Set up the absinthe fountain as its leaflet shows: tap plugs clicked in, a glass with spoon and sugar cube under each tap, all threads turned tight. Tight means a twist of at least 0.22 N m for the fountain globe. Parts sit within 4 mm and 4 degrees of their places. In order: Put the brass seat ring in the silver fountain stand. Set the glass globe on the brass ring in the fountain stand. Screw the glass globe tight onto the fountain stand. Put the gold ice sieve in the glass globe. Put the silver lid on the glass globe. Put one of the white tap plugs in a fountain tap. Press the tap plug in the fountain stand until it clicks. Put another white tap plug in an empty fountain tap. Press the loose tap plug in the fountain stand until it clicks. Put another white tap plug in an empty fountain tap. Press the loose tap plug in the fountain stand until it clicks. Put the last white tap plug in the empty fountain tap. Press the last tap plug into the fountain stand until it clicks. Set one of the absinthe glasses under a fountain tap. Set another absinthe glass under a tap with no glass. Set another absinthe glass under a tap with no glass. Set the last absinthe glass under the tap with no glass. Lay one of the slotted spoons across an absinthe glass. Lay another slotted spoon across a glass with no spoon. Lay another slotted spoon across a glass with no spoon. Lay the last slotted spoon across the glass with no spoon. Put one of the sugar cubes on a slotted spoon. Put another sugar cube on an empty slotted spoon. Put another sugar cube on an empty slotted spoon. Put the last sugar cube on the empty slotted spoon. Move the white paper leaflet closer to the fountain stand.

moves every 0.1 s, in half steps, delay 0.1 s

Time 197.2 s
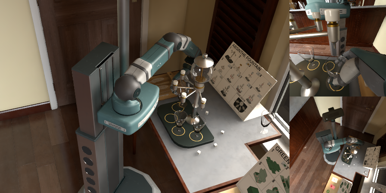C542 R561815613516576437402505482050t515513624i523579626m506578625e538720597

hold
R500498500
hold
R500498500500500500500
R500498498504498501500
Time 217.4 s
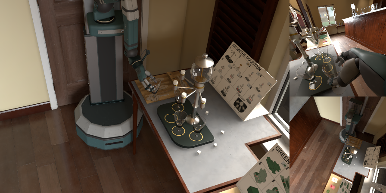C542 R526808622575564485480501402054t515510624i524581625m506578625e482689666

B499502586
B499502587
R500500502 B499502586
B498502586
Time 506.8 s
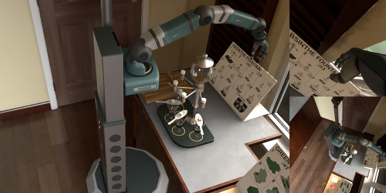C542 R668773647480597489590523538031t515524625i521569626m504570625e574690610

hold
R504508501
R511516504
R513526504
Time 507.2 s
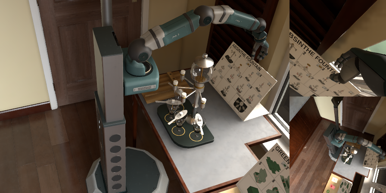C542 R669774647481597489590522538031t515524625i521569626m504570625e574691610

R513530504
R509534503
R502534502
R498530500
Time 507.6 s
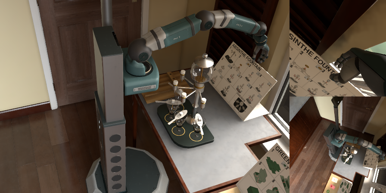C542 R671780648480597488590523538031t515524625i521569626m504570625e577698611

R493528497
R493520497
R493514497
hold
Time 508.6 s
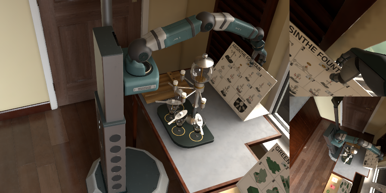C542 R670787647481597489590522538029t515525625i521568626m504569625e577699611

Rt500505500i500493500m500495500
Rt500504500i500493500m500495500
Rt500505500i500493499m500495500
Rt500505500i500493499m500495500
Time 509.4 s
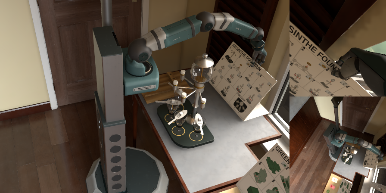C542 R670787647481597489590522538003t516537625i521553626m504556625e577699611

Rt500505499i499496499m500499500
Rt501513496i499492497m500499498
Rt502520493i499488495m500497497
R498500500t502521492i499486494m500496497
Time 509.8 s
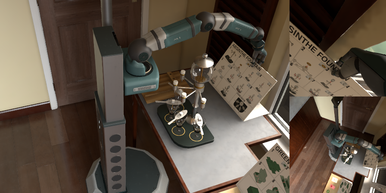C542 R670787647481597489590522538000t515538625i521552626m504553625e577699611

R494500499
R489498496500502500500
R483500493500502502500
R476502491499502504500
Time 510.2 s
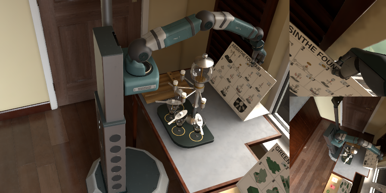C542 R668787646480597489590523537000t516539624i524551626m504553624e577697611

R470506488497500507500
R464510487497500509500
R459514486498502510500t502517493i495485493
R457518484498502510500t501517493i495486494
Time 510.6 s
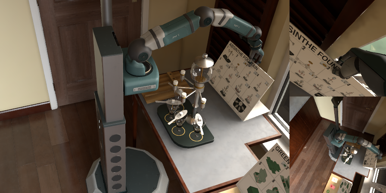C542 R663785644477597489590526536000t515541624i524552626m504554624e575691610

R457520482498502510500
R459516482498502510500
R457520480496502511500
R459518484498502510500
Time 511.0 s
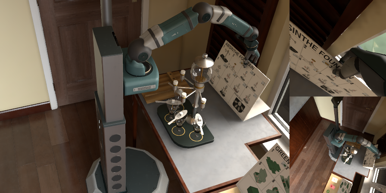C542 R655785641471595488589531534000t514541623i518553626m504554624e572686609

R463518485498502510500
R468518487497500509500
R474520490497500507500
R481520493499500506500
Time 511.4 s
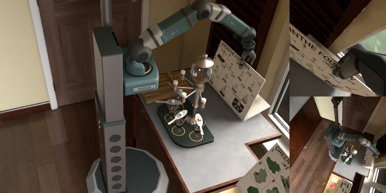C542 R648785638467593487587536533000t514539624i518551625m504553623e570681608

hold
R491520497499500504500
hold
hold
R494512499500500500500t504523491i501485494m500496499
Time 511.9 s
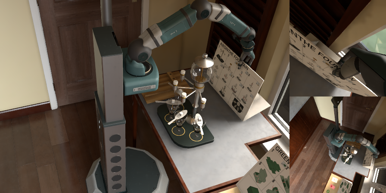C542 R647785638465593486587537532000t514538624i518550625m504552623e570681607

R494506499501500496500t504526489i501483492m500495498
R494500499501500494500t504527489
R492494499503500493500
R492490499503500491500t504527488i499483492m501495498
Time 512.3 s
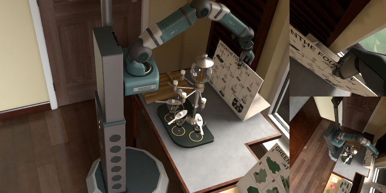C542 R646785638469594487588534533000t514538624i520550625m504552623e568679607

R491486497503500491500
R493488497503500493500
R496492499501500496500
R498494500t503525489i498481491m500493496
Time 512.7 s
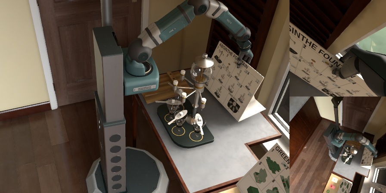C542 R645783637474596489590528533000t515540624i521551626m504553624e565674606

hold
hold
hold
R498498500
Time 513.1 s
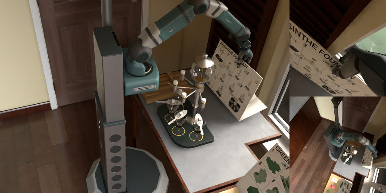C542 R645782637474596489590528533000t515540624i521551626m504552624e565673606

R494498499498500502500
R485498496
R477498495500500502500
R469498493
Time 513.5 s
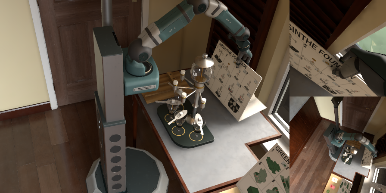C542 R643782636473596489590529533000t515540624i521551626m504552624e564673606

R464500491
R462500492
R462500492
R466502491
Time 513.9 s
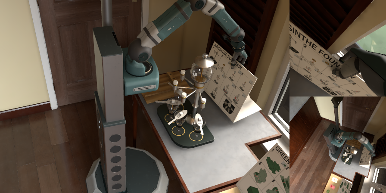C542 R635783634473596489590529533000t515540624i521551626m504552624e561668605

R471506492
R477508495
R486510498
R492510499t502525489i498480490m501493496
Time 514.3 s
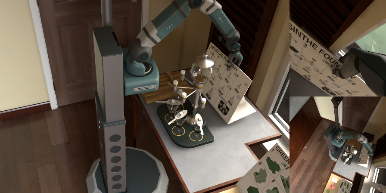C542 R629784633473596489590529533000t515540624i521551626m504552624e558665604

R496510501
R500508500
R502506500
R509506503498500502500
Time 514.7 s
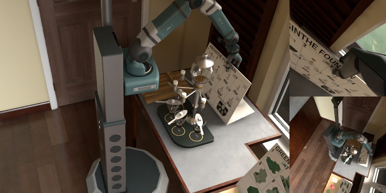C542 R629787632473596489590529533000t515539624i521551626m505552624e559666604

R513506506499500506500
R521508507497500509500
R526512508498500510500
R530514510496500511500
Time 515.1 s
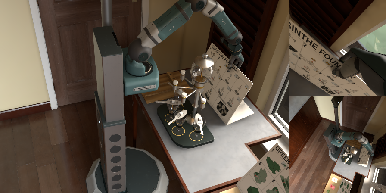C542 R632788634468594487588534533000t515539624i521551626m505552624e562669605

R530516512498500510500
R528516510497500509500
R526514508497500507500
R521512507499500504500
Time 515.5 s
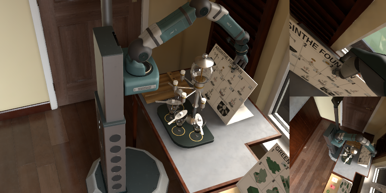C542 R639791636461591485585542532000t515539624i521551626m505552624e568678607

R515510506499500504500
R510506502
R507504503
hold
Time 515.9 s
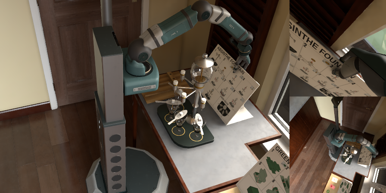C542 R641792637459590484584544531000t515539624i521550625m505552623e571683608

hold
hold
R502500500500500500500
hold
hold
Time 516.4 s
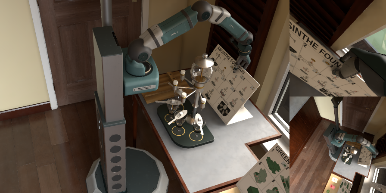C542 R642792637458590484584544531000t515539624i521550625m505552623e571684609

hold
hold
R500498500
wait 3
R500500500t502520492i499485493m500494497
Rt501508498i500494498m500498499
Rt500499500i501501500m500501500
Rt500497500i501503500m500503500
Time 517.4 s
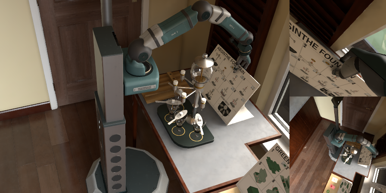C542 R642792637459590484584544531000t515538625i520552626m505553624e571683608

Rt500495500i500505500m500505500
Rt500485499i500518500m500517500
Rt500483499i500520499m500517501
Rt500488499i500515499
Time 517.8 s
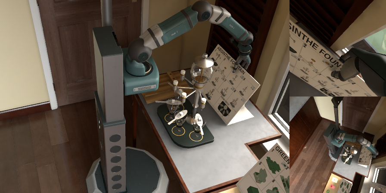C542 R642792637459590484584544531019t515529624i521563626m505564624e571683608

Rt500495500
hold
Rm499501501
R498502498
R496500499
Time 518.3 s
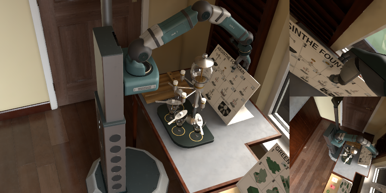C542 R642792637459590484584544531037t515521624i521573625m505572625e571683608

R504484501
R515466506
R528446510
R535432515
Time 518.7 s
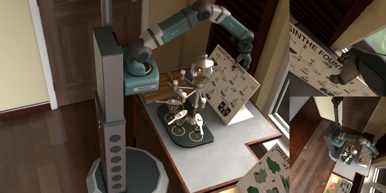C542 R643789638459590484584544531037t515521624i521573625m504573626e571683608

R530434514
R522446511500498498500
R508460513
R493468517502498498500
